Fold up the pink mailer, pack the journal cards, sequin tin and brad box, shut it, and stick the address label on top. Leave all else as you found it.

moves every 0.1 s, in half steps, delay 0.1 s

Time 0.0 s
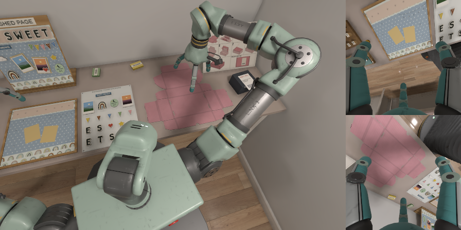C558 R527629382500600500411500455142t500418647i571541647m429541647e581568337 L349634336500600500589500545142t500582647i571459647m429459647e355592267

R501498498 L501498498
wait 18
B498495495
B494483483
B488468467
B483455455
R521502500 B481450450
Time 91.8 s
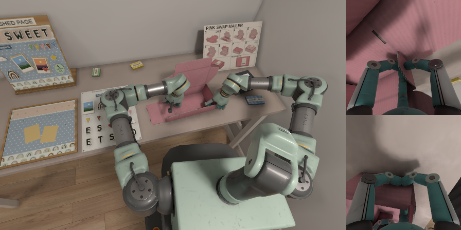C558 R570698393490598516479514403014t500489628i506499628m477514632e636617357 L510696393493596528404501473001t500509631i504494632m494494632e450641348

L494508495t500502500i502499500m499499500
L496498499t500504500i503498500m498499500
L498484499t500502502i502502501m503504500
L505444491t500502502
L516404485500502500500i501502500
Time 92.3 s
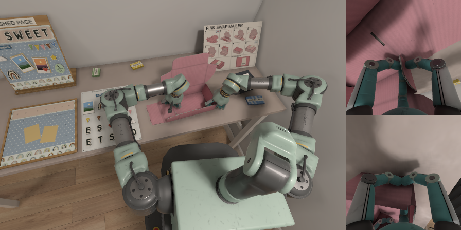C558 R570698393490598516479514403013t500489628i506499628m478514632e636617357 L509696392492596526404500472006t500513632i508494633m493494633e450641348

L544380483498512496500t500497498i496503496m503503496
L574380488498526493500t500490493i487507489m511507489
L608404504496548486500t500484489i480511482m518511481
L629430526497568482500t500485489i479511480m520510480
L621460535499570480500t500498503i498500502m502500502
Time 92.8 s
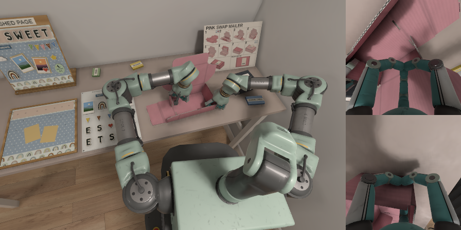C558 R570698393490598516479514403013t500489628i506499628m478514632e636617357 L521676391501597526401504487000t500508630i506498630m495498630e455629351

L583480527499550486500
Lt500497502
Lt500497498i495502497m505503496
Lt500496497i494503496m506503495
L498500499501500498500t500497498i495503497m506503496
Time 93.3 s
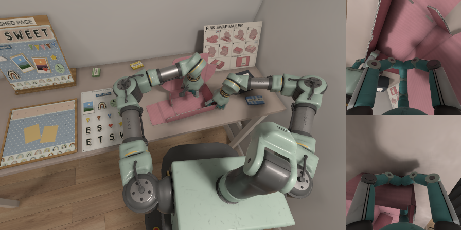C558 R570698393490598516479514403013t500489628i506499628m478514632e636617357 L535673395514596523402511514000t500508633i506496634m494497634e464628354

hold
hold
hold
R498498499500500500500 Lt500497498i496503497m505503496
hold
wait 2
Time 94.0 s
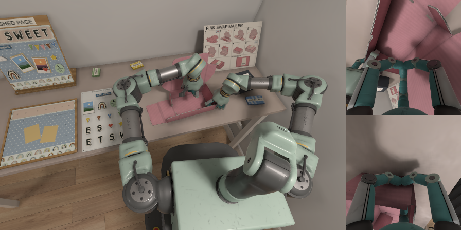C558 R570698393490598516479514403013t500489628i506499628m478515632e637617357 L535673395515596523402512514000t500508633i506496634m494497634e463629354

Lt500498498m504503497
L509496502501506498500
R497496497502498501500 L539494516501526493500m504503496
R495496496 L576494532505548486500i497502497
L611498549510570477500
L626510557515580473500
R498496496 L618538556517572475500m504502497
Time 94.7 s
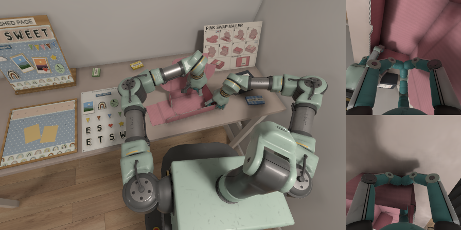C558 R569698393489598517479514403013t500489629i506499628m478514632e637617356 L545672400525595521407517534000t500509633i507497633m494497634e469630355

Rm522486483 L598556549516554479500
L565554533510534485500
L535536518
Ri484495486
L503504500
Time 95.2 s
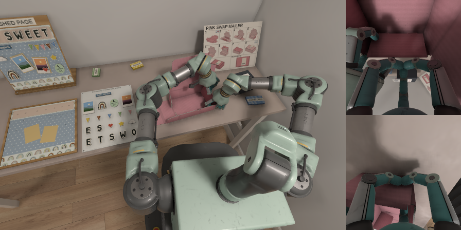C558 R569698393489598517479514403013t500489629i506499628m478514632e637617356 L564681409543589515428524566000t500509633i507497633m494497633e483639356

hold
L500498497m503502497
Rm521486483
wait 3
L497496495
L495496493
hold
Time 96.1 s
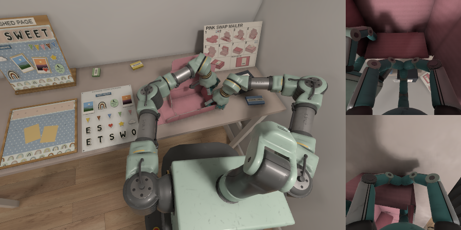C558 R569698393489598517479514403013t500489629i506499628m478514632e637617356 L564682409544588516429524566000t500509633i507497633m494497633e484640356

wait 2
Li498502497
hold
L497504497
L493516496500496500500
L491522495
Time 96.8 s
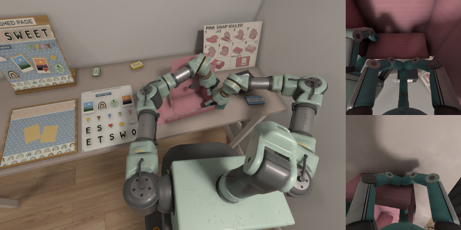C558 R569698393489598517479514403013t500489629i506499628m478514632e637617356 L564682408544588516429524566000t500508633i507496632m494497633e483640356

L491520495
hold
L495510496500498500500t500492495i489507492m511507491
Rt500507496i488497491m517488488 L495512496t500486490i481512484m518511482
Rt500505497i489498492m515489489 Lt500484487i478513479m522513477
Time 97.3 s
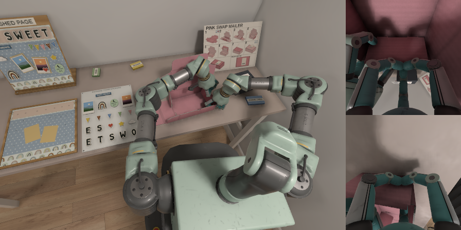C558 R569698393489598517479514403013t500489629i506499629m478514632e637617356 L563684408544588517428524565000t500507631i506497631m495497632e482642355

L497514497
L495518496
L495524496
L494530495m522513478
Rt500508497i487497492m517489489 L494536495t500484488i478513480m523513479
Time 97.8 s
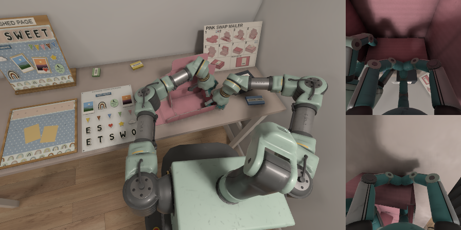C558 R569698393489598517479514403013t500489629i506499629m478514632e637617356 L562685408544588517428524565000t500506631i505497631m495497631e481643355

L492542493
Rt500509495i486496489m519488487 L495542496
Rt500510493i484496487m520487486
Rt500512493i483495486m521487485
Rt500511493i484495487m519488486
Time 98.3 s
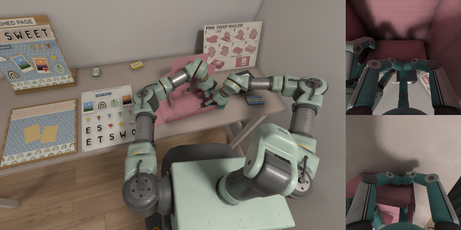C558 R569698392490598517479515403011t500489630i506499630m480513633e637618356 L562685408545587518428524565000t500506631i505497631m494497631e480644355

Rt500510494i485496489m518488487
Rt500509495i486496490m516489488
Rt500508495i488497491m515490489
Rt500507496m514490490 L498544496
Ri489498492 L498546496
Rt500506496 L497550497
Ri489498493m513491491 L495552496
hold
Ri490498493
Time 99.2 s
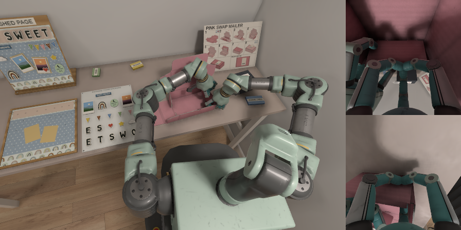C558 R569698392490598517479515403011t500489630i506499630m480512633e637618356 L561685408546587518428524565000t500506631i505496631m494497631e480644355

Rt500507497i489498493 L498552496
hold
Rt500506497i490498494m511493492
Rm510493493
Rt500505497i491499494
Ri491499495m509493494 L497556495
Rt500505498 L495558496
Rm509494494 L495562496
Rt500504498i492499495
Ri492500495m508494494 L495562496
Ri492500496
Ri493500496
Rm507495495
hold
L497560495
Rt500503498 L500544497
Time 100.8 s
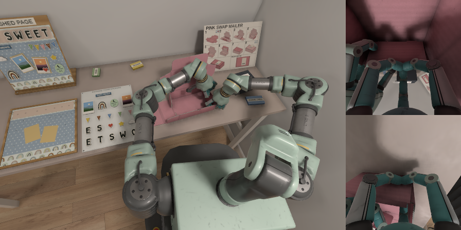C558 R569698392490598517479515403010t500489631i506499631m482511633e637618357 L561685408546587519428524565000t500505630i505496631m494496631e479645355

L504528498
L506518500
Rt500505497i491499494m510493493 L508512499
Rt500510493i484495488m516489487 L508506499
Rt500515489i479492481m522487481 L507502501
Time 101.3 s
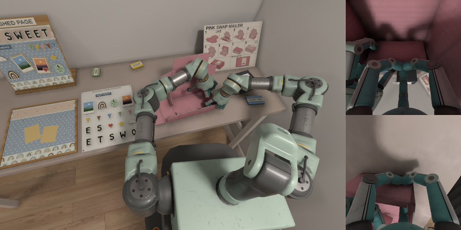C558 R570698393490598517479514403009t500489631i506499631m482511632e637617356 L562685408545588517428524565000t500506631i505497631m494497631e480644355

Rm521487482 L504502498i478513479m523513478
Rm521487482 L501502498
Rt500515489
Lt500484487
Ri479491480
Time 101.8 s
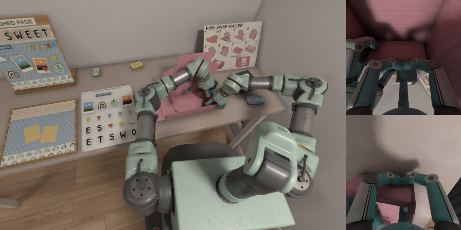C558 R570698393489598517479514403007t500490630i505500630m484510632e637617356 L563685408544588517427524564000t500506632i505497632m494498632e481643355

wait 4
L500510497500502500500t500487490i482511484m520511483
L500520497500506500500t500492493i487507489m515507488
L498526496t500496496i492504494m510504493
L495530496
Ri478491480 L494534495t500489492i484509486m518509486
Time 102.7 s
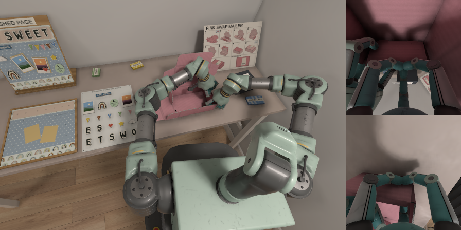C558 R570698393489598517479514403007t500490631i505500631m484510632e637617356 L563685408545588517429524566000t500507631i505497631m494497631e481643355

Rt500515489 L494538495t500485488i479512480m523512479
Rm521487481 L497538495
Lt500484489m524513480
hold
hold
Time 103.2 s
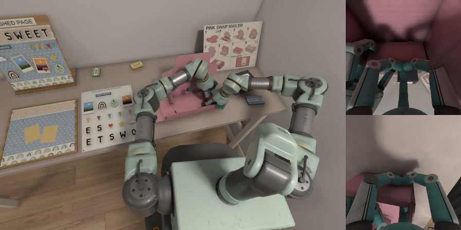C558 R569698393490598517479515403006t500491631i505500631m484510632e637617356 L562686408546587517430524567000t500506630i505496630m494497631e480644355

L495542493i479513480m524514479
L491544492t500489491i482511485m520511484
L489546491t500493495i487508491m515508490
Rt500516489 L491550492t500497498i492505495m511505495
L494552492t500501501i497501500m505502500
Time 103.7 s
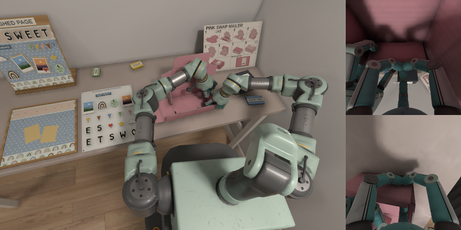C558 R569698393490598517479515403006t500491631i505500631m484510632e636617357 L561686408546587517430524567000t500506630i505496630m494496631e479644355

L497552495t500502501i498501500m504502500
Ri478490479m521486480 L497552495i498501501
Li498500501
hold
hold
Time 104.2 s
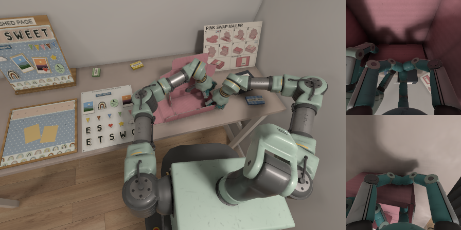C558 R569698393490598517479515403006t500491631i505500631m485510633e636617357 L560686407546587517430524567000t500508630i504495629m491495629e478645355

hold
Lm508504502
Lt500500501i500501502
hold
hold
hold
Lm509504502
hold
hold
hold
hold
hold
hold
Li499502502
Lt500499500
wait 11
Lt500498500
hold
hold
R501502498
